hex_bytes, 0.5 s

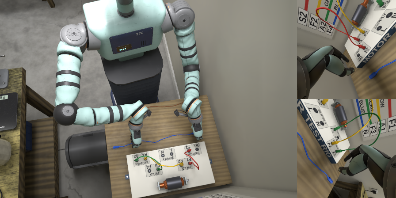R -58 1046 163, -35 93 -10, 25 -1 -97, 12, tips 13 22 104, 13 57 105, 5 36 62. L 263 1046 204, 29 96 2, -21 4 98, 12, tips 13 -22 104, 13 -57 105, 5 -36 62. Base. Camera 2032, 2 94 35, 100 -2 0

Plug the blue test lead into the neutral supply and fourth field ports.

5BB758C297EA56B7B8DA380080080080080080080080080087C91AAF97D844D88DD98800800800800800800800800800800800800
